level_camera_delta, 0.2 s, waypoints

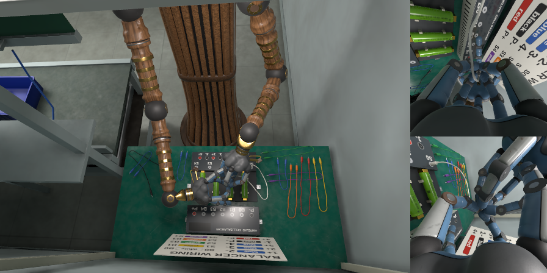R -9 1211 256, 95 21 22, 30 -53 -79, 5, tips 0 -11 162, 116 0 177, 0 13 162, -116 0 177. L -10 1194 266, -34 72 -60, 84 -5 -54, 8, tips 0 14 177, 13 3 177, -1 -15 176, -15 -2 177. Base. Camera 1466, -9 92 39, 99 10 0

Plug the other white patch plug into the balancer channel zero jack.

R501500500500500501507t500496500i500500500m500503500r500500500 L499501499500500501492t500489494i483497490m501515491r517502489 B500500500
